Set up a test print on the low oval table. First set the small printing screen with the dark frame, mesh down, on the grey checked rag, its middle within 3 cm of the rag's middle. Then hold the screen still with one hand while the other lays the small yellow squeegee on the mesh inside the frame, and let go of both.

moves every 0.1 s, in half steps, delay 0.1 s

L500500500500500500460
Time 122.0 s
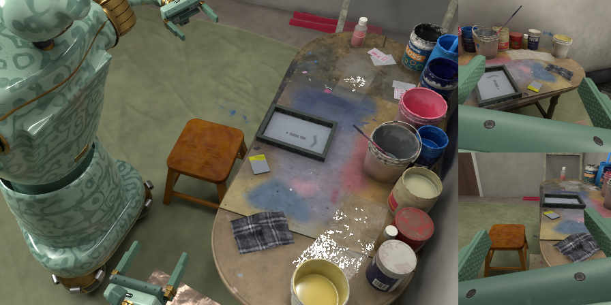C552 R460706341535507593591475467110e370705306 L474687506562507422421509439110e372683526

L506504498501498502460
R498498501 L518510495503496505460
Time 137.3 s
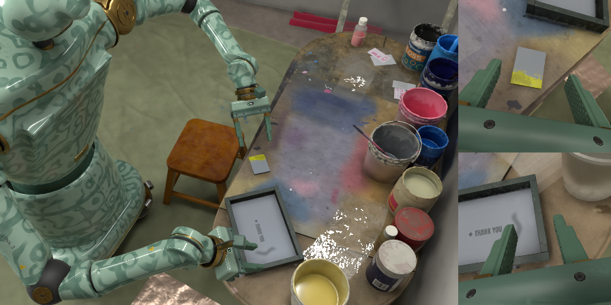C552 R512739350572567519525500403044e403713326 L515741440518568429403500476076e464680534

hold
L500498500502500499500
hold
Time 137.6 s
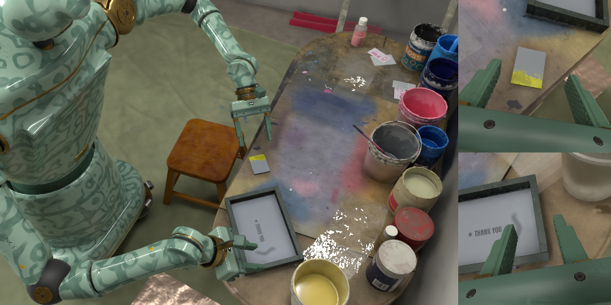C552 R512739350572567519525500403044e403713326 L515741440518568429403500476076e464680534

R497496499
hold
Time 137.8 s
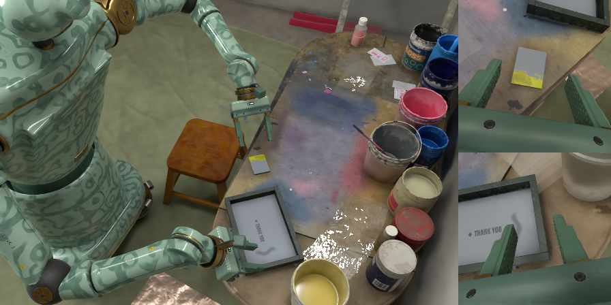C552 R512739349572567519525500403044e402713326 L515741440518568429403500476076e464680534

hold
hold
R508510502 L502508492
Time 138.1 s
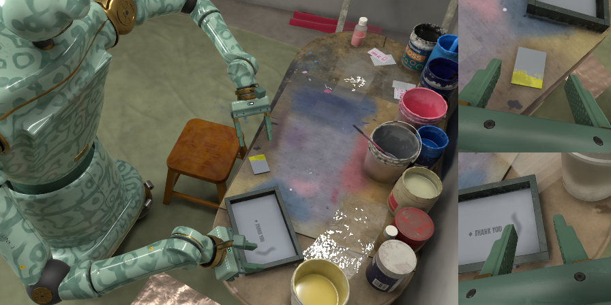C552 R512738349572567519525500403044e402713326 L515741440518568429403500476076e464680534

R518522505503502501500 L505518482
R530542509506502498500 L511534469
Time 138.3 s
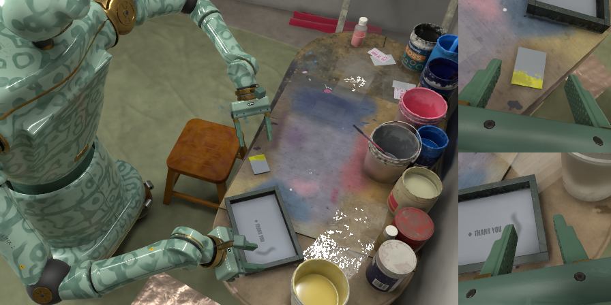C552 R513739349572567519525500403044e403713327 L515741439518568429403500476076e464680533

R537554509508502497500 L512546461
R529558507 L510548465
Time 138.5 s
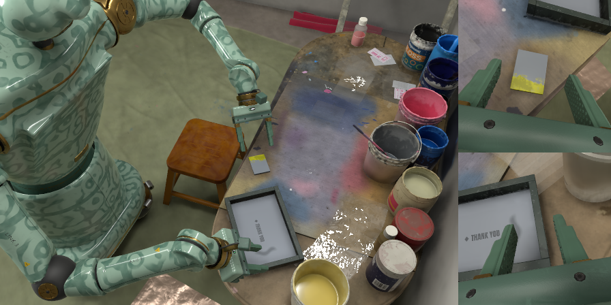C552 R516743350572566520525502403044e405713329 L516745436518568429403500476076e465685530

R518550502 L508542476
R507538500 L504532488
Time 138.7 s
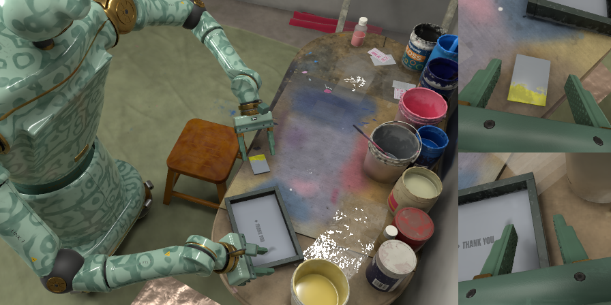C552 R519750351572566521525504403044e408714333 L518750432518568429403500476076e466690526

R502524499 L501522494
R498512501 L499512498
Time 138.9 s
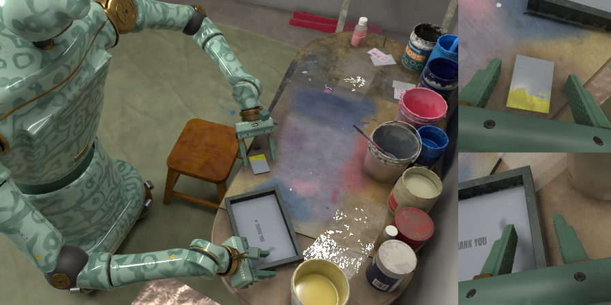C552 R520754351572566521525504403044e409714335 L518754430518568429403500476076e466693524

L498502501
hold
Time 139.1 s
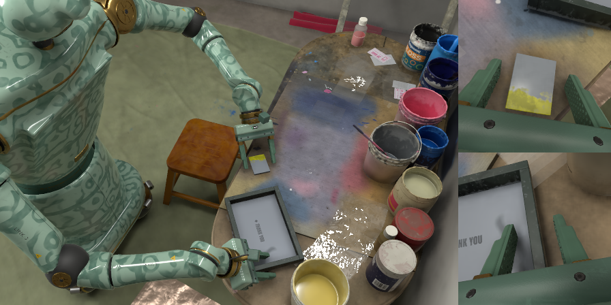C552 R520756351573566521524504403044e409714335 L518755430518568429403500476076e466694523

R500498500502500499500
hold
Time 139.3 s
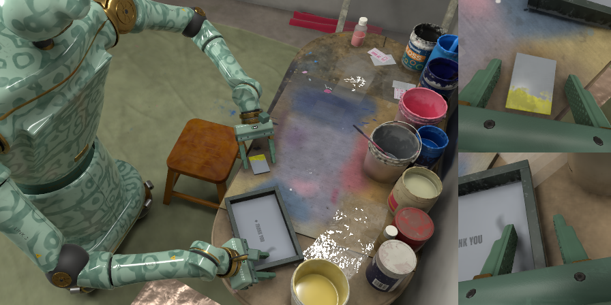C552 R520756351573566521524504403044e409714335 L518756430518568429403500476076e466694523

hold
R498498501500500500460 L498498501500500500460
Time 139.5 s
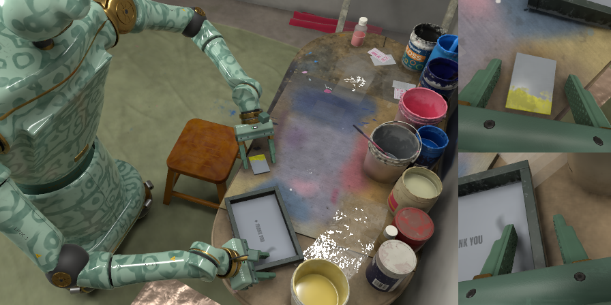C552 R520756351573565521524504403044e408714335 L518756430518568429403500476076e466694523

R498498501500500500460 L500500500500500500460
R499498498500500500460 L500500500500500500460
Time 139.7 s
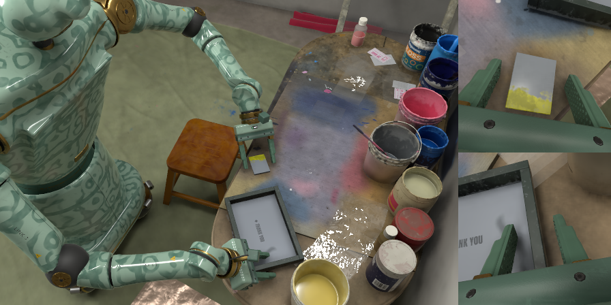C552 R520756351573565521524504403040e408714336 L518756430518568429403500476069e466694523

L500500500500500500490
R500498500 L498498501500500500490
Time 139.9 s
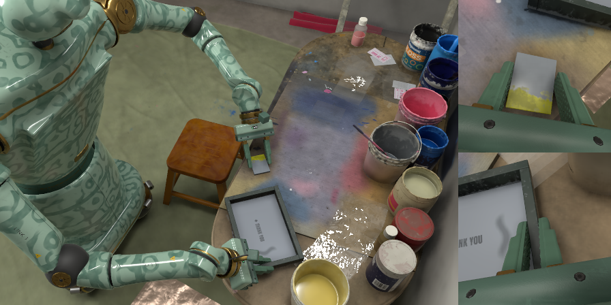C552 R520756351573565521524504403012e408714335 L518756430518568429403500476049e466694523

L498488501500500500490
L499476498
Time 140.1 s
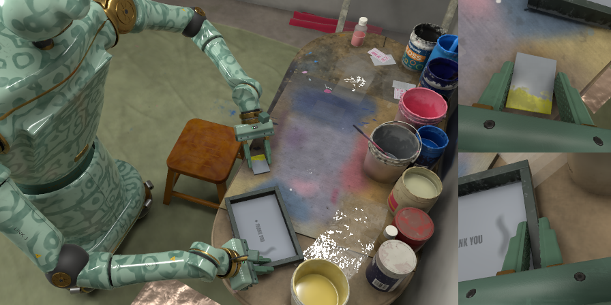C552 R520756351573565521524504403012e408714335 L518756430518568429403500476049e466694523

L501452497
L500432493
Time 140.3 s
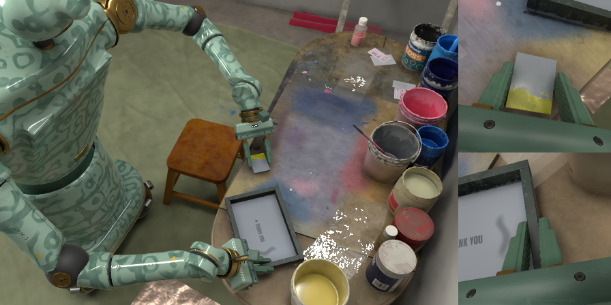C552 R520756351573565521524504403012e408714335 L518754430518568429403500476049e467693524

L497428466
L496440436502500499500
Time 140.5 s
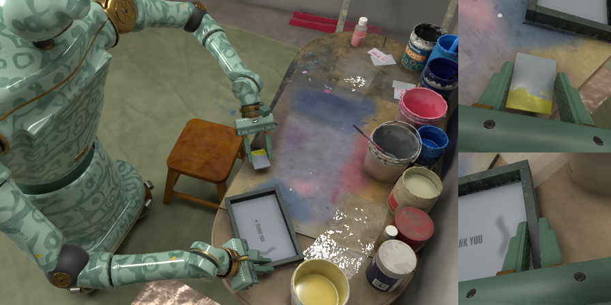C552 R520756351573565521524504403012e408714335 L518749430518568429403500475049e467690525

L494464411
L493488399502500499500
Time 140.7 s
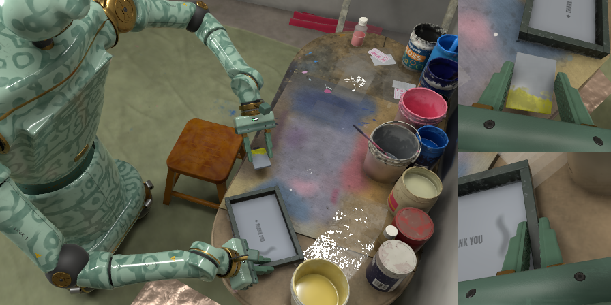C552 R520756351573565521524504403012e408714335 L518740423518569430403500476049e470690523

L493500395503500501500
L493500395503500498500
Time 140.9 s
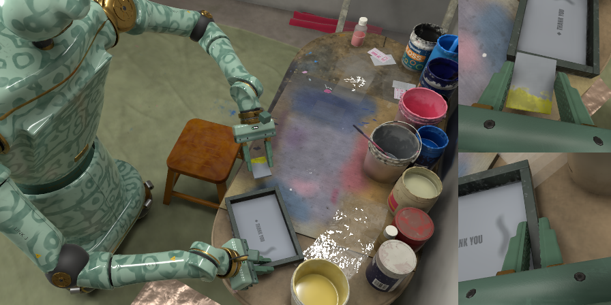C552 R520756351573565521524504403012e408714335 L517739413518569430403501476049e473695515

L492500400503500498500
L492500412
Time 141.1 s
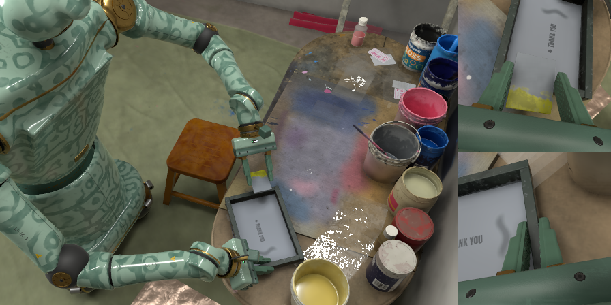C552 R520756351573565521524504403012e409714335 L516739401518570431403501476049e477699505

L493500435502500499500
L496498457
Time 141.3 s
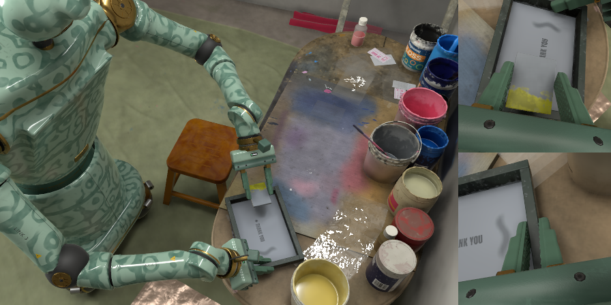C552 R520756351573565521524504403012e408714335 L516739391518571432403501476049e479701496

L498498479
hold
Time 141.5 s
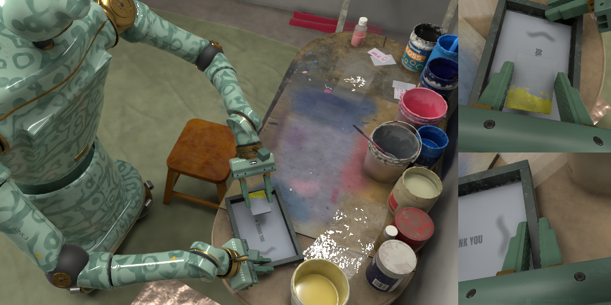C552 R520756351573565521524504403012e408714335 L515739387518571432403502476049e480702492

hold
hold
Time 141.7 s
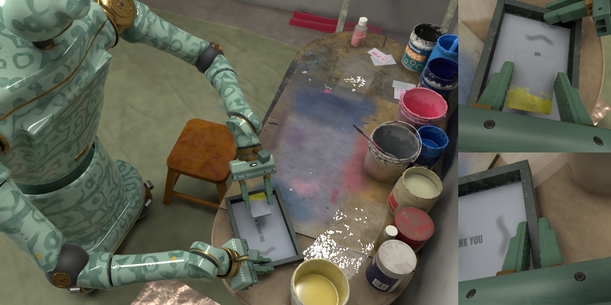C552 R520756351573565521524504403012e408714335 L515739385518571432403502476049e480702491

L502506492
L506518480
